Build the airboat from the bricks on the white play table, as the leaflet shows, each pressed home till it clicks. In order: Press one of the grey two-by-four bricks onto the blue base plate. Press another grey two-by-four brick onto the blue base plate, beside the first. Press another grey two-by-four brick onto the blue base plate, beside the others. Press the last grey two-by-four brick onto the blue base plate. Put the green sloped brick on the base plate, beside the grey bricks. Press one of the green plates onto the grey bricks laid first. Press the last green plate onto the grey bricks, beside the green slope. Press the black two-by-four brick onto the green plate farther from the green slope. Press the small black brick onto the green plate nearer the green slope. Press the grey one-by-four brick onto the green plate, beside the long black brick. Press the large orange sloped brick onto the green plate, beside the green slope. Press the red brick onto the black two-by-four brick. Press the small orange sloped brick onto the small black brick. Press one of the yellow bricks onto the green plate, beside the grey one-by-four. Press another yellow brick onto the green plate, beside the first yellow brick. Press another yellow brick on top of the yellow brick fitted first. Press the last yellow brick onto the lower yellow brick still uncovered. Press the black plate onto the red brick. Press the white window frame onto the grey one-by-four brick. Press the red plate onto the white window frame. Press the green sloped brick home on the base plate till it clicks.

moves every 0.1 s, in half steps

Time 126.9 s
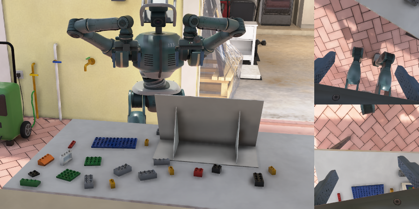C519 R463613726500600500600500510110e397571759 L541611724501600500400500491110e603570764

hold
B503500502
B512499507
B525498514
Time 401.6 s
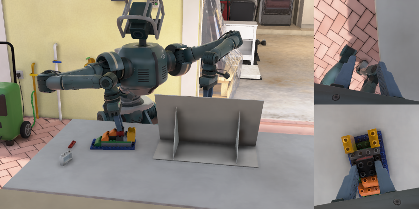C519 R461661644520598500499500400031e380617668 L563652703500600500449500414040e601586767

R498516501
R498522501
R498526501
R498518501
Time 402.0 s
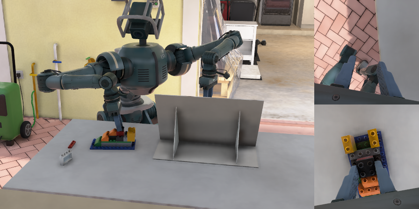C519 R461661644520598499499499400031e380617669 L563652703500600500449500414040e601586767

R498508501
R498504501
hold
hold
hold
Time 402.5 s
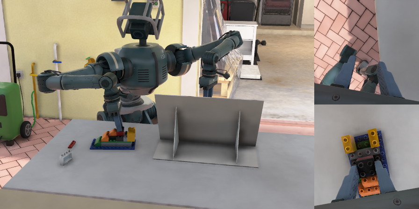C519 R461661644520598500499500400031e380617668 L563652703500600500449500414040e601586767

R500498500
R500492500
R501492502
R501496502499500498500
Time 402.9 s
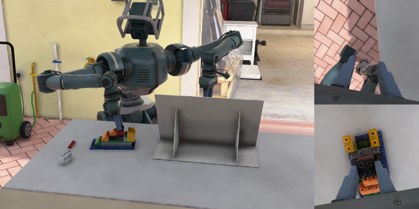C519 R461660644519598500499500400031e380617668 L563652703500600500449500414040e601586767

R500502500
R500506500
R500508500
R500508500
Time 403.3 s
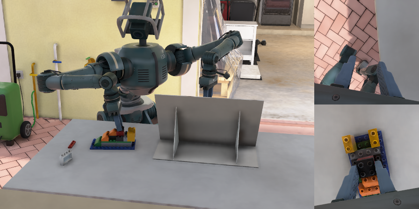C519 R461661644520598500499500400031e380617669 L563652703500600500449500414040e601586767

R500512500
R500514500
R500520500
R500522500501500502500
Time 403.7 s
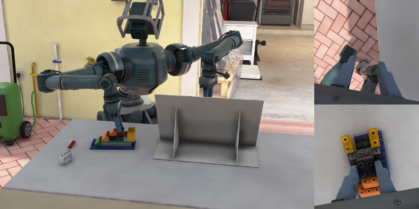C519 R461662644521598499499499400031e380617669 L563652703500600500449500414040e601586767

R501508502
R501500502
R501498502
hold
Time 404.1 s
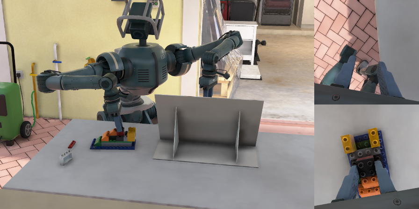C519 R461662644520598499499499400031e380617669 L563652703500600500449500414040e601586767

R500498500
hold
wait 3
R499502498500500500510
R500502500500500500509
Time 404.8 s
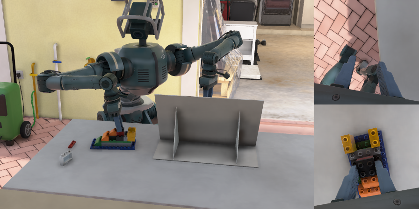C519 R461662644520598500499500400036e380617669 L563652703500600500449500414040e601586767

hold
R500500500
R498496499
R495480495500502500500
